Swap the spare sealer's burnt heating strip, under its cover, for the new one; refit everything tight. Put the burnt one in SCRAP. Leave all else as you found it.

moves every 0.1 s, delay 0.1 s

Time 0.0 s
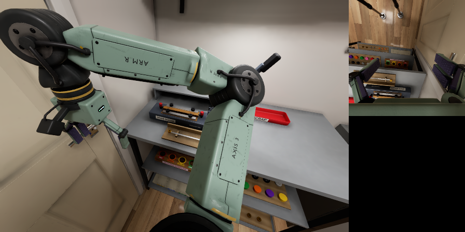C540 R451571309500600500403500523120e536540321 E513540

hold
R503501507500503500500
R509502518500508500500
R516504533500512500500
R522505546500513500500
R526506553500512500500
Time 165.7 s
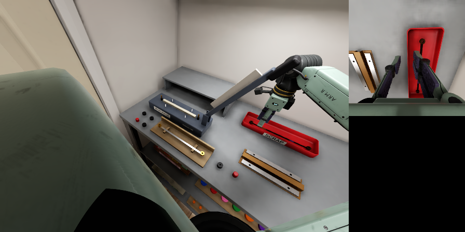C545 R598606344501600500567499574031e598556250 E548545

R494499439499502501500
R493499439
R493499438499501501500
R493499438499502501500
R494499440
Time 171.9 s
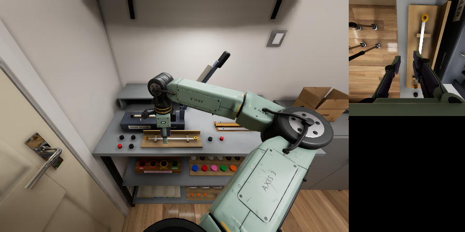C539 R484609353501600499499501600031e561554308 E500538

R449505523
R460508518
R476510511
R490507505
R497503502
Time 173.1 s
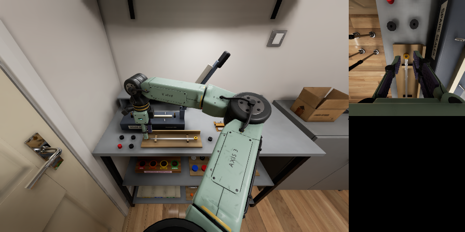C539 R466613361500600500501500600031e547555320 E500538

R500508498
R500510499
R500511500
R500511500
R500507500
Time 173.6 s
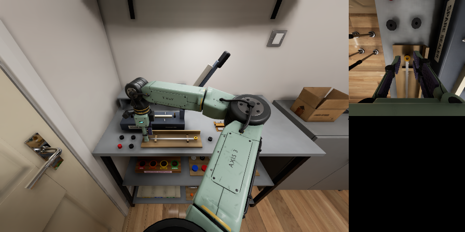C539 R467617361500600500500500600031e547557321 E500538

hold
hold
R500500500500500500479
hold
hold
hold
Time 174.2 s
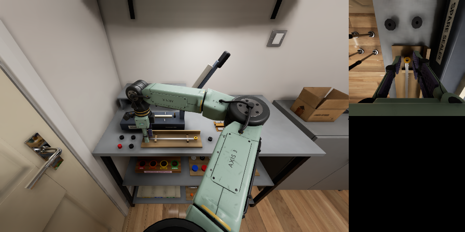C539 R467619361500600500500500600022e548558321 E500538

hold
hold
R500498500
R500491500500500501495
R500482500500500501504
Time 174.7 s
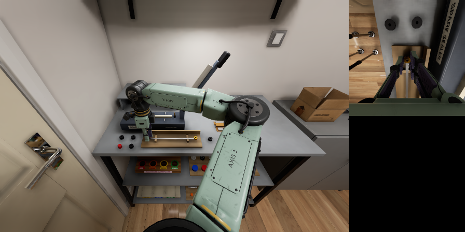C539 R467619361500600500500500600015e548557321 E500538

R500470500
R498462501
R490462505500500499500
R481467510
R471480516
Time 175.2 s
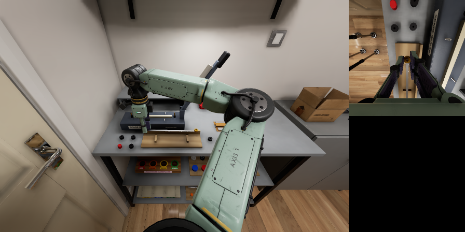C539 R465603362500600500500500600015e545551320 E500538

R464491521
R462498523
R464500525
R469501530
R476501535501501501500
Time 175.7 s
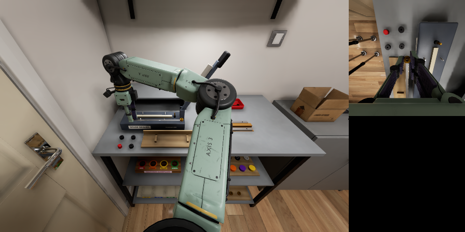C539 R447597373500600499500501600015e525549329 E500538

R487502540
R496503540
R501505532
R502508520
R502506509
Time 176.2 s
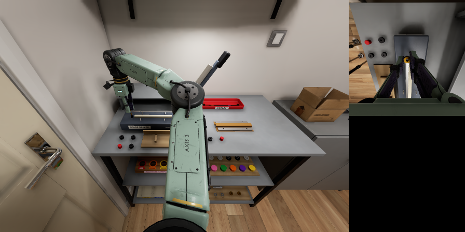C539 R441599393499600499501501600015e508554334 E500538

R501502503
hold
hold
R500501501
R499502501500501499500
R499503500
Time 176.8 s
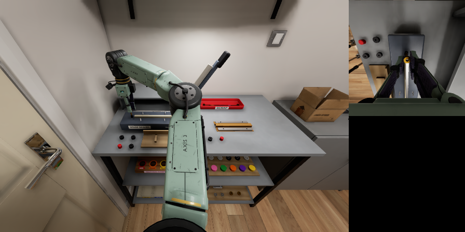C539 R441600394500600500501500600015e507554334 E500538

R500504500500501500500
R501506500
R500506500
R500506500
R500506500
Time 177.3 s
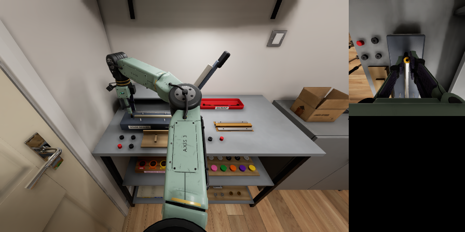C539 R441603394500600500503500600015e508555335 E500538

R500500500
hold
hold
hold
hold
hold
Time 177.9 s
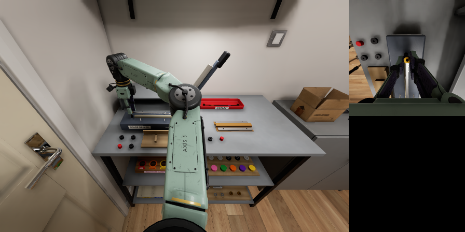C539 R441603394500600500503500600015e508555335 E500538

R501499500
R501494500
R500490500
R500492500
R500497500
hold
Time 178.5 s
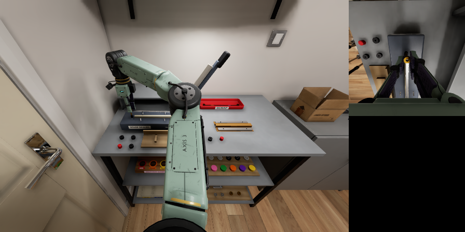C539 R441600394500600500503500600015e507554334 E500538

hold
R500501500
R499503500
R499505500
R499506500
R500506500
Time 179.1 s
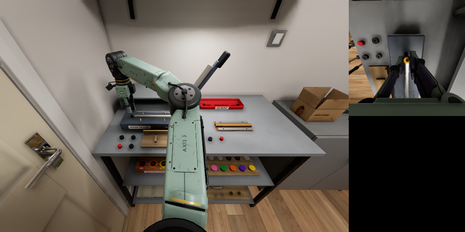C539 R441601394500600500503500600015e507554335 E500538

R501505500
R500505500
R500505500
R500500500
hold
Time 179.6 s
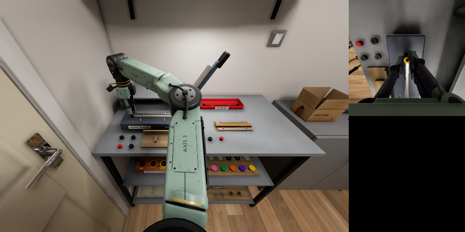C539 R441603394500600500503500600015e508555335 E500538

hold
hold
hold
hold
R500494500
R500490500
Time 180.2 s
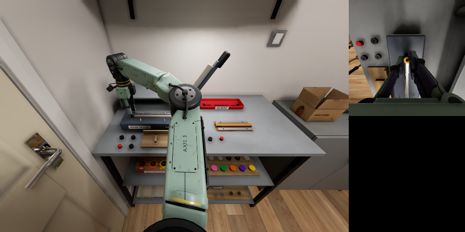C539 R441602394500600500503500600015e507555335 E500538

R500492500
R500497500
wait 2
R500501500
R500503500500500499500
R500505500
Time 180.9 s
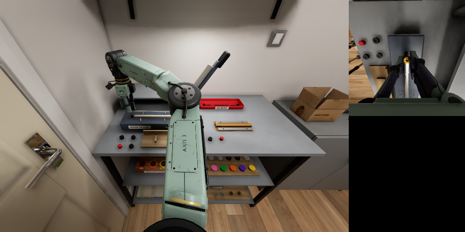C539 R441600394500600500503500600015e507554334 E500538

R500505500
R500505500
R500505500
R500506500
R500506500
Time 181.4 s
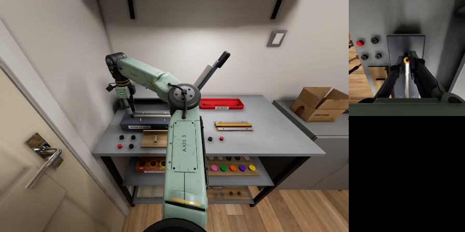C539 R441603394501600500503500600015e507555335 E500538

R500500500
hold
hold
hold
hold
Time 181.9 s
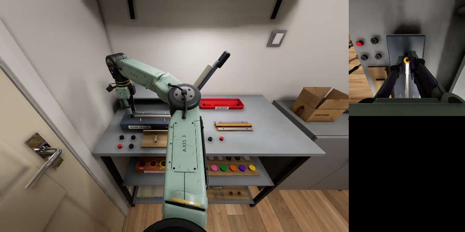C539 R441603394501600500503500600015e507555335 E500538

hold
R500494500
R500489500
R500491500
hold
hold
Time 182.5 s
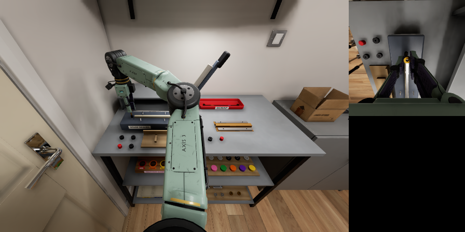C539 R441600394500600500503500600015e506554334 E500538

hold
R500501499
R500502498500499500500
R500504498
R500505499
R500505500
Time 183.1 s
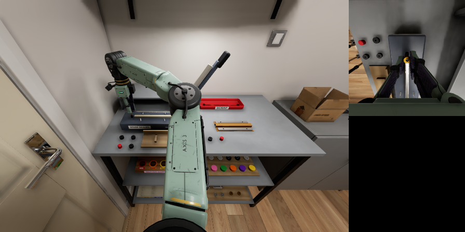C539 R441601394500600500502500600015e507554335 E500538

R500506500
R500506500
R500506500
R500506500
R500506500
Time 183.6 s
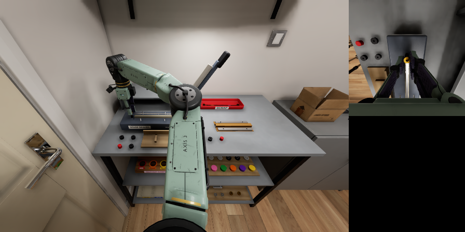C539 R441605394500600500502500600015e508556335 E500538

R500505500
R500505500
R500505500
R500505500
hold
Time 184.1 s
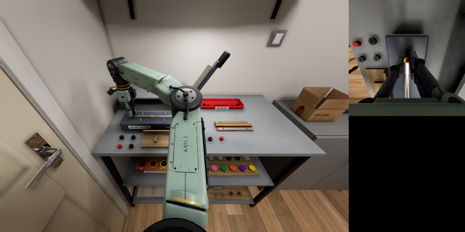C539 R441607394501600500502500600015e508557335 E500538

hold
R500500500501500501500
hold
R500500500
R500500500499500500516
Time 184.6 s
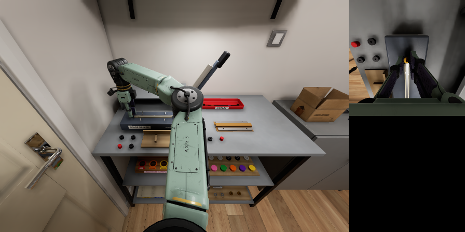C539 R441608394500600501502499600015e509557335 E500538

hold
hold
hold
hold
hold
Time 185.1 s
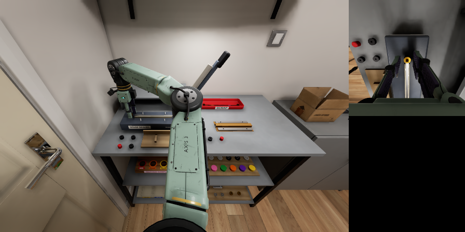C539 R441608394500600500502500600031e509557335 E500538

R500498500
R500489500
R499478498
R495472489
R492476478
R490495465
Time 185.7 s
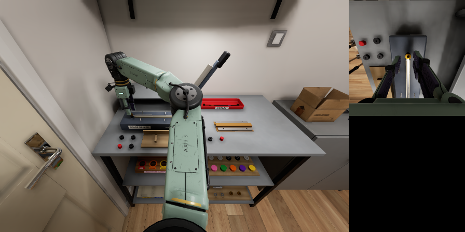C539 R439599390500600500502500600031e509552334 E500538

R491514454
R493525449
R495526449
R495527449499499500500
R496526452
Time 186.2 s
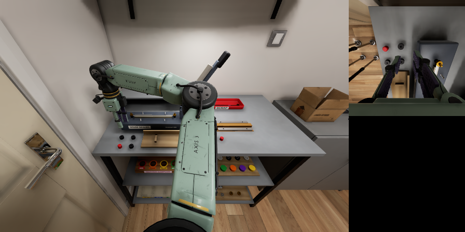C539 R435607365500600501502499600031e520552332 E500538

R497523465
R498520478
R499512490
hold
hold
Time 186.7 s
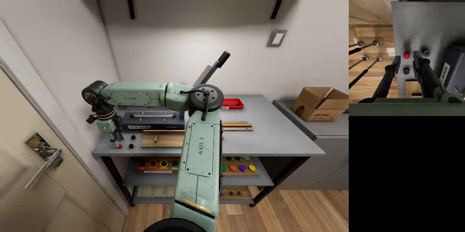C539 R434617352500600500501500600031e522554332 E500538

hold
R500505501
R500509501
R500511500
R500511500
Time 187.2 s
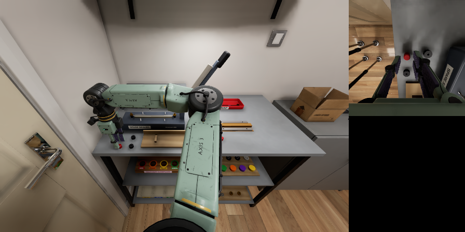C539 R434620352500600500501500600031e522556332 E500538

R500511500
R499510500
R500506500
R500502500
hold
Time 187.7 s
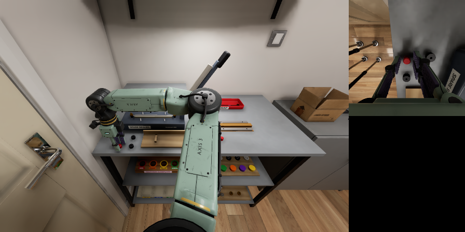C539 R434624352500600500501500600031e522558333 E500538

hold
R500500500500500500482
hold
hold
hold
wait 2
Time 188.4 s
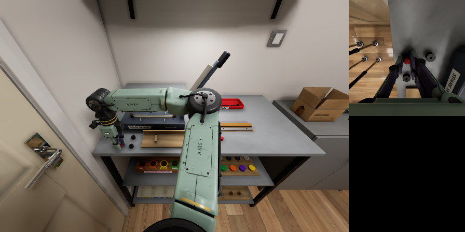C539 R434624352500600500501500600016e522558333 E500538

hold
R500500500500500500495
R500494502
R501481505
R503470517
R506466535
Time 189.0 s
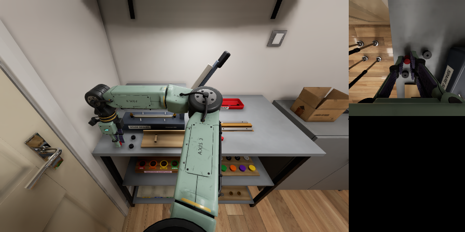C539 R434616356500600500501500600016e522555332 E500538

R508468549
R508469555
R508471556
R509472557
R508481549
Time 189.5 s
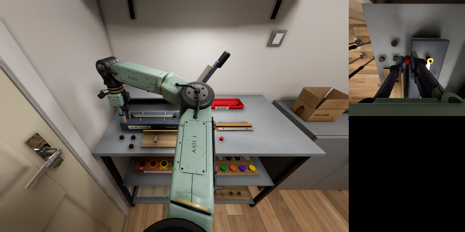C539 R439600384500600499501501600016e512552333 E500538

R506495535
R503505519
R501505508
hold
hold
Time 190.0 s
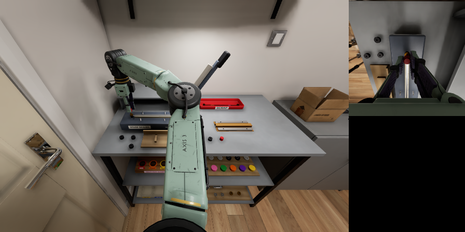C539 R441599394500600500501500600016e507554334 E500538

hold
R500502500
R500504500
R500505500
R500505501
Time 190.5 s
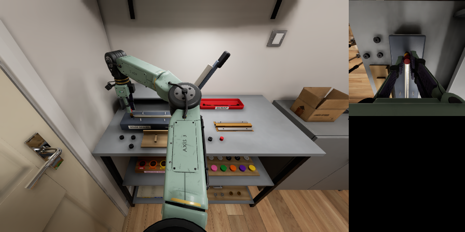C539 R441600393500600500501500600016e507554334 E500538

R500505500
R500505500
R500505500
R500504500
R500503500
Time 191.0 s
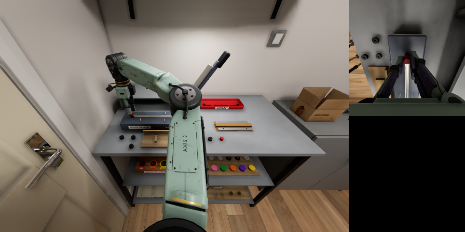C539 R441603394500600500501500600016e508555335 E500538

hold
hold
R500501500500500500490
R500503500
R500504500
R500505500
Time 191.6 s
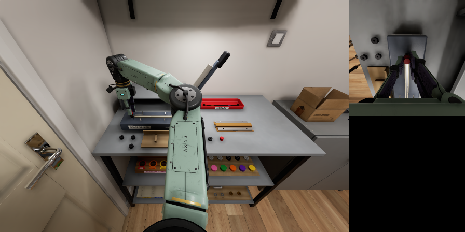C539 R441604394500600500501500600016e508556335 E500538

R500505500
R500507500
R500509500
R500511500
R500513501
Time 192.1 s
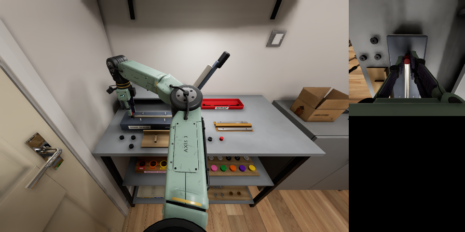C539 R440605394500600500501500600016e508556335 E500538

R500514501
R500517501
R500519501
R499502502500500500500
R500501501
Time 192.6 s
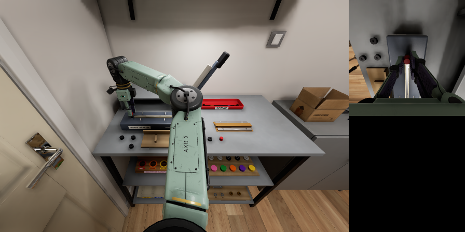C539 R440605394500600501501499600016e508557336 E500538

R500501501500500500500
hold
hold
hold
R500500501
R500499501
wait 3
R500498501500500500515
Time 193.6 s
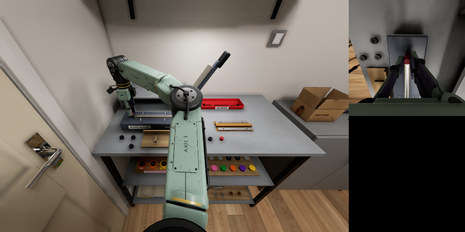C539 R441605393500600500501500600016e509556335 E500538

hold
R500499500
hold
hold
hold
